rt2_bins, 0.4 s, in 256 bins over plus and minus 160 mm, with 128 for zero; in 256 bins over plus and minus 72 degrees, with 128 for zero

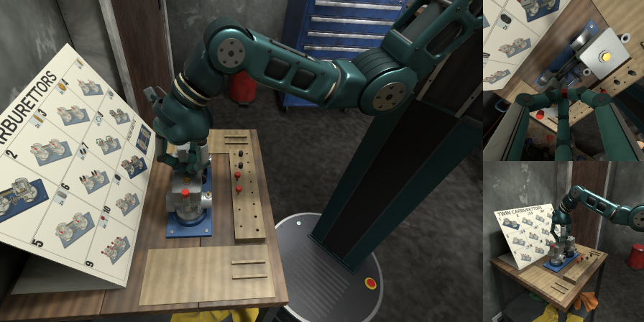R 467 -267 134, 0 0 -100, -91 42 0, 5, tips 0 -12 151, 13 8 152, -4 3 148. Base. Camera 657 40 520, -52 -46 -72, -72 69 8

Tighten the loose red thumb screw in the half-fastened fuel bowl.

0 128 128 128 128 128 127 242 128 110 139 152 143 146 114 136 138 128 128 128
